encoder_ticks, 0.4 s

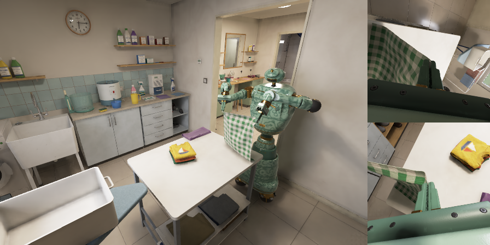R joints 81 24 -39 89 95 -115 -130, 629 -131 1172, 54 34 -77, 54 -84 1, 2. L joints 109 37 -86 93 97 -95 -4, 630 176 1160, 62 -2 -79, 79 0 62, 2. Torso joints 328. Base. Camera 1722 728 1637, -57 -72 -40, -78 62 -2
2965,2322,1609,3065,3132,745,568,2,3290,2463,1075,3108,3154,971,2004,2,328,0,0,2048

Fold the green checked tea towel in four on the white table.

3016,2390,1586,3180,3307,669,676,0,3385,2504,1057,3209,3306,876,2094,2,329,0,0,2048
